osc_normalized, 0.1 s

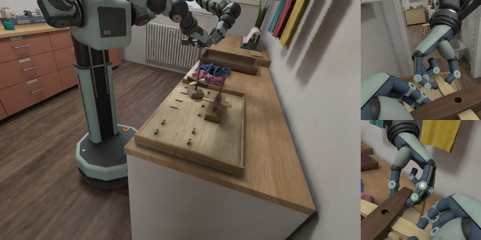R 539 126 1084, -37 47 -80, 75 66 5, 6, tips 15 24 91, 15 50 92, 5 37 54, -8 36 47. L 543 187 1096, -45 -44 -77, -70 72 0, 17, tips 11 -24 104, 19 -54 106, 5 -53 105, -8 -36 47. Base. Camera 968 -562 1255, -46 69 -57, 77 62 12

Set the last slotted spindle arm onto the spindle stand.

[0.000, 0.000, 0.000, 0.000, 0.000, 0.000, 1.00, 0.000, 0.000, 0.000, 0.000, 0.000, 0.000, 0.000, 0.000, 0.000, 0.000, 0.000, 0.000, 0.000, 0.000, 0.000, 0.000, 0.000, 0.000, 0.94, 0.000, 0.000, 0.000, 0.000, 0.000, 0.000, 0.000, 0.000, 0.000, 0.000, 0.000, 0.000, 0.000, 0.000, 0.000]
